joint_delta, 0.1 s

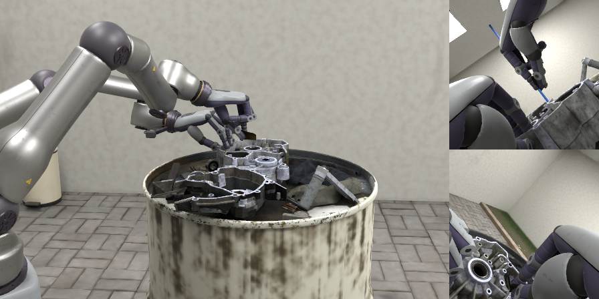R joints -11 36 100 -110 45 110, 698 -218 998, 32 -23 -92, 87 -31 38, 0, tips 17 44 138, 23 56 138, 5 37 96, -11 27 73. L joints -13 67 45 76 42 -107, 714 -127 942, 35 -63 -70, -32 62 -71, 4, tips 15 -43 136, 23 -61 138, 5 -66 138, -13 -70 133. Camera -396 -1260 1376, 68 69 -27, 71 -70 -1

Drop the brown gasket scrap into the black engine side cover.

R501456541559527501501t503536482i497468481m500498495r500501498 L502504500511501494496t509473488i498519491m500513493r500504499
